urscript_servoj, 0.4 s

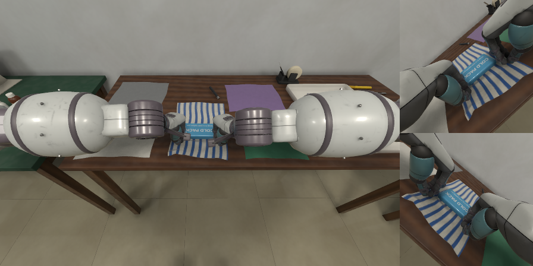R joints 115 50 -100 135 -146 74 -97, 606 -77 849, 8 1 -100, 97 21 8, 0, tips 20 52 152, 31 65 154, 5 64 155. L joints 108 51 -92 133 39 -76 76, 610 86 849, 2 1 -100, -98 20 -2, 0, tips 21 -53 152, 30 -66 154, 5 -62 154. Torso joints 375. Base. Head 0 49. Camera 233 0 1322, 66 0 -75, 0 -100 0
servoj([2.0027, 0.8749, -1.7524, 2.3484, -2.5422, 1.2875, -1.6990]) # right
rq_move(255) # right
set_thumb([0.020, 0.052, 0.152]) # right
set_index([0.031, 0.065, 0.154]) # right
set_middle([0.005, 0.064, 0.155]) # right
servoj([1.8881, 0.8896, -1.5986, 2.3191, 0.6737, -1.3316, 1.3272]) # left
rq_move(255) # left
set_thumb([0.021, -0.053, 0.152]) # left
set_index([0.030, -0.066, 0.154]) # left
set_middle([0.005, -0.062, 0.154]) # left
set_torso([0.375])
set_base([0.000, 0.000, 0.0000])
set_head([0.0025, 0.8490])

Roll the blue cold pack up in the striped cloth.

servoj([2.0000, 0.8755, -1.7534, 2.3527, -2.5464, 1.2904, -1.6958]) # right
rq_move(246) # right
set_thumb([0.021, 0.044, 0.153]) # right
set_index([0.032, 0.072, 0.156]) # right
set_middle([0.006, 0.071, 0.155]) # right
servoj([1.8865, 0.8926, -1.5988, 2.3168, 0.6728, -1.3272, 1.3239]) # left
rq_move(251) # left
set_thumb([0.021, -0.045, 0.153]) # left
set_index([0.031, -0.071, 0.155]) # left
set_middle([0.006, -0.070, 0.154]) # left
set_base([0.000, 0.000, -0.0001])
set_head([0.0037, 0.8479])
